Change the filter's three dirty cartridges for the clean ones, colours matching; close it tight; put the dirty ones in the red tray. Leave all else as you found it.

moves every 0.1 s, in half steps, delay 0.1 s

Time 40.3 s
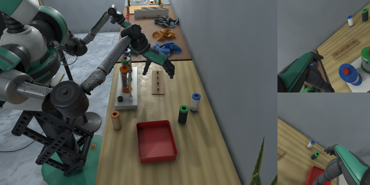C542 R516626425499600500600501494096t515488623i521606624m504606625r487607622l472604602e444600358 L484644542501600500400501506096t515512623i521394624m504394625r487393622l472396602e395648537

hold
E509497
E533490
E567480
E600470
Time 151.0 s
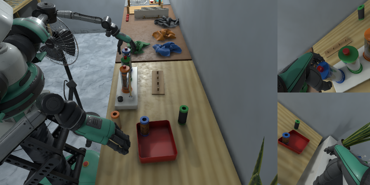C542 R471626335499600500600501500096t515488623i521606624m504606625r487607622l472604602e392595271 L475655527500600500400500491068t515495624i521412626m504411625r487411622l472409609e369588526

L502498501501408498500
L502498501503398499500
L502498501503392499500
L502500501502388501500t500496500i500502499m500503500r500503500l500503501
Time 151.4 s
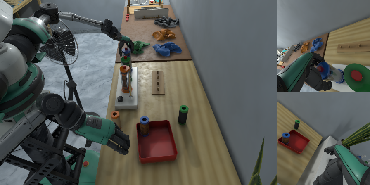C542 R471626335499600500600501500096t515488623i521606624m504606625r487607622l472604602e392595271 L475655527500600500433500426068t515495624i521412626m504411625r487411622l472409609e377592526

L502498501502386501500t500494500i500507499m500505500r500505500l500505501
L500500500502384501500i500504500
L500500500502384501500t500495500i500506500m500505500r500505500l500503500e598540468
L499500497499396502500t500500501m500505500r500505500l500503499
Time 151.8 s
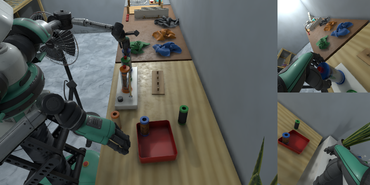C542 R471626335499600500600501500096t515488623i521606624m504606625r487607622l472604602e392595271 L475655527501600500499500400059t515490624i521417625m504415625r487415622l472414610e392600523

L499498497499438502500t501493500i500504500m500501500r500506500l500505499
L499500497501478503500t502475496i499512499m500504499
L498500499499496502500t503460489i499520497m501509498l500502500
Lt505450481i499528494m501513497
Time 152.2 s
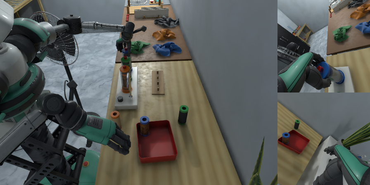C542 R472626335499600500600501500096t515488623i521606624m504606625r487607622l472604602e392595271 L475655527501600500546500411052t515486624i521419625m504418625r487421622l472419609e403604519

Lt506446476i499533491m501516496
L497500501499510502500t506446475i498536490m500520495r500501500l500501500
L496500503500550500500t505450479i498534491m500519496r500505500l500505500
L496500503500592500500t503457484i499528494m500516497
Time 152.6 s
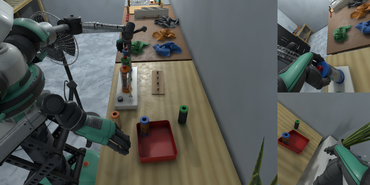C542 R472626335499600500600501500096t515488623i521606624m504606625r487607622l472604602e392595271 L476655526500600500544500410049t516483624i522419625m504418625r487422622l472420609e403604519

L496500503499612502500t502464489i500524496m501513498l500504500
L496502503499616502500t501472493i500519497m501510498
L498502504497616501500t500480496i500514498m501508499
L498502504497614501500t499486498i500510499m501505499
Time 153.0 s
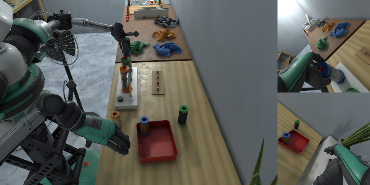C542 R471626335499600500600501500096t515488623i521606624m504606625r487607622l472604602e392595271 L475655526500600500473500404050t516485624i521420625m503420625r487426622l472425609e386597525

L498502504498610499500t499489498i500508499
L496502503498606499500t499486498i499509499
L496502503498596499500t500478496i499512498m501506499e465484498
L498502504498586499500t501466492i499519497m501509498
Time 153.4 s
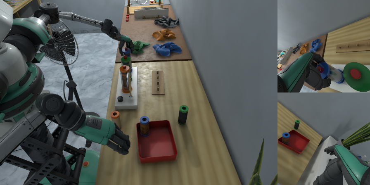C542 R471626335499600500600501500096t515488623i521606624m504606625r487607622l472604602e392595271 L475655526499600500412499452051t515487624i522421625m504420625r487427622l472425609e371588526

L500502504498578499500t503455485i499525494m500513497
L500502504500578500500t503455485
L500502504500578500500t502456486i499525495
L502502505498582499500t501459487i499524495m501512498
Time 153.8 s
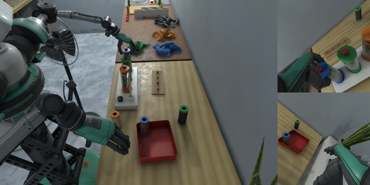C542 R471626335499600500600501500096t515488623i521606624m504606625r487607622l472604602e392595271 L475655526499600500400499509049t516485624i522421625m504420625r487427622l472425609e370588526

L503500504498592499500t501465490i499520496m501510498
L505500504498604499500t500472494i499517498m501509499
L505500503498612499500t499480496i499513498m500506499
L505500503498614499500t498483497i499511499
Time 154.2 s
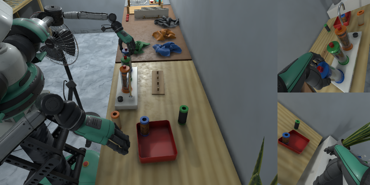C542 R471626335499600500600501500096t515488623i521606624m504606625r487607622l472604602e392595271 L474655527500600500426500568050t516485624i522421625m504420625r487427622l472425609e380594526

L506498501500614500500t497485498i498510499m500506499
L506498501500616500500t497482497i498513498e626518448
L506498501500616500500t498473494i499517497m500509498
L506496501500610500500t499472494
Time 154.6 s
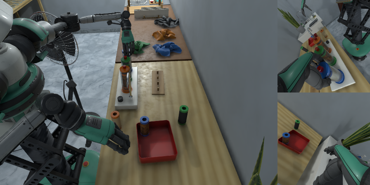C542 R471626335499600500600501500096t515488623i521606624m504606625r487607622l472604602e392595271 L474655527500600500510500599051t516486624i522420625m504419625r487427622l472425609e410601516

L505496498499574502500t499490499i500507500m500504500
L505496498500534500500t500502500i499500500m501500500
L504496497t500502500i499499500m500499500r500498500l500498500
Lt499503500i499499500m500499500r500497500l500497500
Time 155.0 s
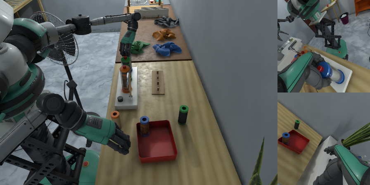C542 R472626335499600500600501500096t515488623i521606624m504606625r487607622l472604602e392595271 L475655527500600500552500586053t517486624i522418626m504418626r487427622l472425609e418601510

L503498499500500500500t499503500i500498500m500498500r500496500l500496500
Lt499506500i500495500m500495500r500494500l500494500
Lt499508500i500492500m500493500r500487500l501489500
Lt499505500i499495500m500496500
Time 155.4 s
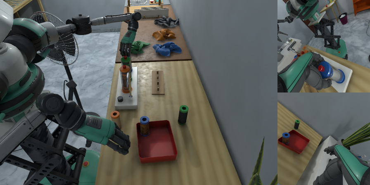C542 R471626335499600500600501500096t515488623i521606624m504606625r487607622l472604602e392595271 L475655527500600500552500585059t516490624i522416626m504416626r487422622l472420609e419601509

Li499499500l501495500
L498498499500486500500l500499500
L500500500500446500500l499498500e453498533
L499502502501406498500
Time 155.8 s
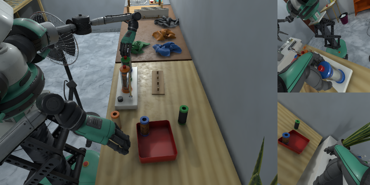C542 R471626335499600500600501500096t515488623i521606624m504606625r487607622l472604602e392595271 L475655527500600500549500587068t515495624i521411626m504412626r487411622l473411609e418601510

L497500501501388498500
L496498500501386498500
L498498499499386497500
L499498497499384497500
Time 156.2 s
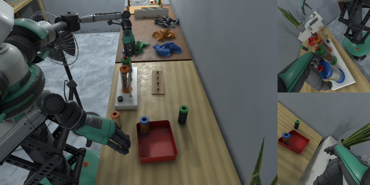C542 R471626335499600500600501500096t515488623i521606624m504606625r487607622l472604602e392596271 L475655527499600501468498595068t515495624i521412626m504412626r487411622l472411609e391598524

L499498497499384497500
L498500499499388497500
L497500501499402497500
L500498500501416498500
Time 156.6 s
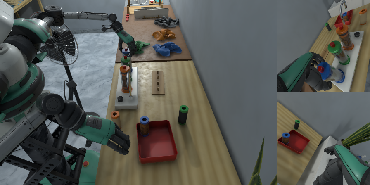C542 R471626335499600500600501500096t515488623i521606624m504606625r487607622l472604602e392596271 L475655527499600501413499550068t515495624i521412626m504412626r487411622l472411609e375592526

L501498498501422498500
L501498498501422498500e485490499
L501500498500420500500
L502498501501416498500
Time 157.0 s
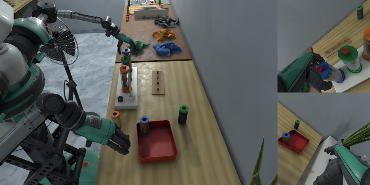C542 R471626335499600500600501500096t515488623i521606624m504606625r487607622l472604602e392596271 L475655527499600500400499493068t515495624i521412626m504412626r487411622l472411609e369588526

L502500501501406498500
L504498502503398499500
L502498501502390501500
L502498501502386501500t500496500i500502500m500504500r500503500l500502500
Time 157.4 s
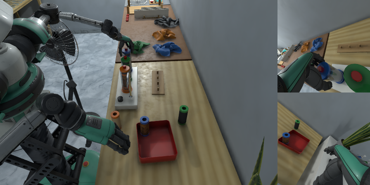C542 R471626335499600500600501500096t515488623i521606624m504606625r487607622l472604602e392595271 L475655527500600500426500433068t515495624i521412626m504412626r487411622l472411609e374591526

L502500501502386501500t500495500i500507500m500505500r500505500l500503500
L500500500502386501500i500509500m500505500l500502500e599544475
L498500499501386503500t500496500i500503500m500505500r500505500l499499499
L499498497501400503500t500496500i500503500m500504500r500505500l499497498
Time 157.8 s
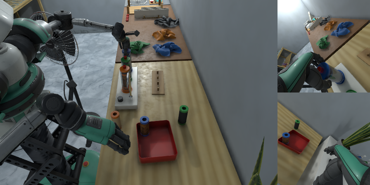C542 R471626335499600500600501500096t515488623i521606624m504606625r487607622l472604602e392595271 L475655527501600500499500400059t515491624i521418626m504416626r487415622l473417611e392600523

L499500497501440503500t500496500l499497498
Lt500494499i500504499m500502499r500505500l499492498
Lt501479497i500512498m500507498r500505500l499493498
Lt503461490i500521496m500512497l499495499
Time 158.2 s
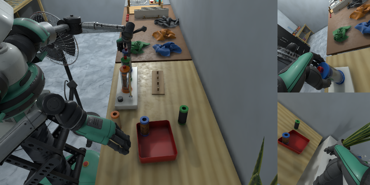C542 R472626335499600500600501500096t515488623i521606624m504606625r487607622l472604602e392595271 L475655527500600501545500411053t515487624i521420625m504419625r487422622l473414610e403604519

Lt506444476i499531491m500518495l500501500
L498500499500512500500t506444475i499532491l500503501
L497500501500552500500i499534490m500522494r500502500
L497500501497592501500t504451480i499531492m501521495r500504500
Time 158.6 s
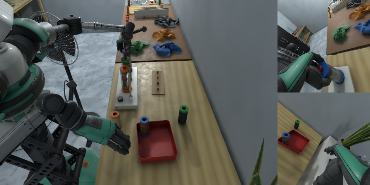C542 R472626335499600500600501500096t515488623i521606624m504606625r487607622l472604602e392595271 L476655527500600500542500409049t516483624i521420625m504419625r487424622l472413610e403604519

L496500503497610501500t503458485i498527494m501517497l500499500
L496502503500612500500t502465490i498522496m501514498l500498499
L496502503500612500500t500472493i499518497m500512498l500497499
L498502504499612502500t498481496i500513498m500509498
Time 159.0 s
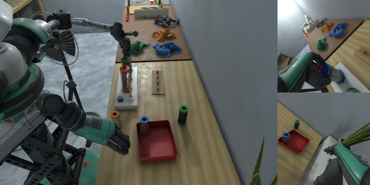C542 R471626335499600500600501500096t515488623i521606624m504606625r487607622l472604602e392595271 L475655526500600500471500404049t517485625i521421625m504420626r487428622l472413610e386597525

L498502504497608501500t497488498i500509499m500507499l500496499e427460504
L496502503498604499500t497491499i500507500m501505499
L496502503498594499500t497489498m501506499
L498502504498584499500t498480497i499511499m501508499
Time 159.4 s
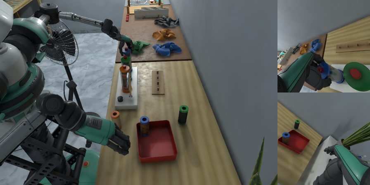C542 R471626335499600500600501500096t515488623i521606624m504606625r487607622l472604602e392595271 L475655526499600500412500453051t517487624i521421625m504420625r487428622l473411609e371589526

L498502504498578499500t499467492i499518497m500511498
L498502504498576499500t501455485i499525494m500515496l500501500
L500502504499578502500
L502502505499582502500t500459487i499524495m501515497l500501500
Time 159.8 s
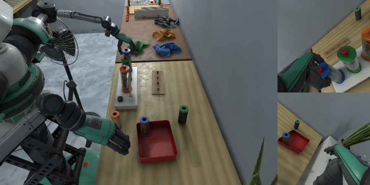C542 R471626335499600500600501500096t515488623i521606624m504606625r487607622l472604602e392595271 L475655526500600500401500516049t517485624i521421626m504420625r487428622l473411609e371589526

L502500505498592499500t500462489i499522495m501514497l500502501
L503500504498600499500t498468492i499519497m501512498
L505500504498594499500t497476495i499515498m500510498l500501500
L505500503498580499500t496482497i500512499m500508499l500498499
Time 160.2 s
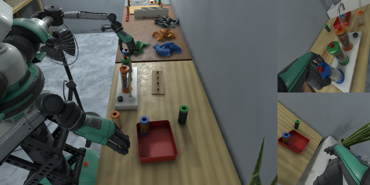C542 R471626335499600500600501500096t515488623i521606624m504606625r487607622l472604602e392595271 L474655526500600500426500567049t517485624i521421626m504420626r487428622l472413610e379594526

L505500503500562500500t496486498i500510499m500507499l500497499e565520485
L505500503500550500500t494487498i500509499
L504498502502546501500t493482497i499511498m501507499
L504498502502544501500t493473494i499516497m501509498
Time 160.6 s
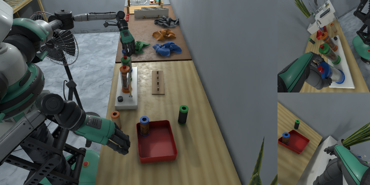C542 R471626335499600500600501500096t515488623i521606624m504606625r487607622l472604602e392595271 L475655527501600500469500595050t519486624i521421626m504421626r487428622l473412610e395599523

L504498502499544502500t494465491i500521496m501512497l500499500
L504498500500544500500t494463489i500523495m501513497
L504498500500544500500t493464489
L503498499500542500500t488465490
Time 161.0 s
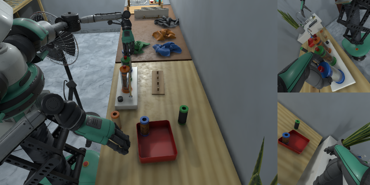C542 R471626335499600500600501500096t515488623i521606624m504606625r487607622l472604602e392595271 L475655527500600500498500600048t524484624i520420626m503422626r487428622l473412609e405601519

L501496498500528500500t484469491i501522496m502511497
Lt479472492i502520497m502510498
L500498500500508500500t479476494i503517498m503508498
Lt480480495i503515498
